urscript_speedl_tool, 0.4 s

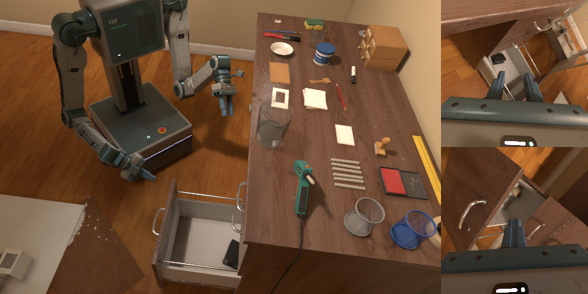R -221 1114 726, 78 61 -13, 55 -58 60, 0. L 89 878 906, 19 64 -74, -65 -48 -59, 33. Camera 1583, 5 77 63, 100 -7 0

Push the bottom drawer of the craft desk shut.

speedl(in_tool([0.048, -0.054, 0.057, 0.00, 0.00, 0.00]), a=5) # right
rq_move(255) # right
speedl(in_tool([-0.055, -0.043, 0.058, 0.00, 0.00, 0.00]), a=5) # left
rq_move(178) # left
